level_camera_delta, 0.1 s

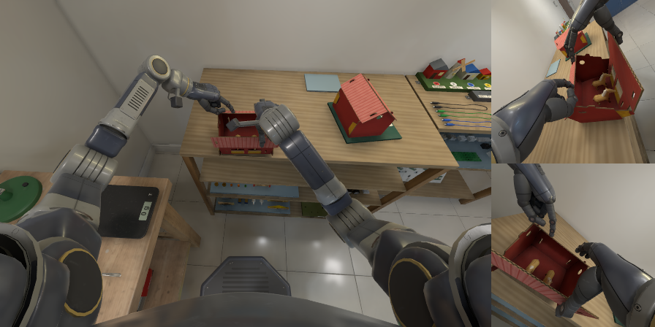R 48 493 454, -1 97 23, -7 -23 97, 96, tips 15 -20 118, 21 113 119, 4 114 121, -13 115 117, -28 112 97. L -109 505 524, 13 99 5, -93 13 -34, 0, tips 32 -78 95, 30 -110 121, 5 -40 64, -10 -38 59, -22 -37 54. Base. Head 0 58. Camera 1508, 0 85 53, 100 0 0

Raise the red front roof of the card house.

R497500517489505500500t501502501i500500500l500500500 L499506499499500503500t500500500i499505502m500500500r500500500l500500500 B500500500 E500500
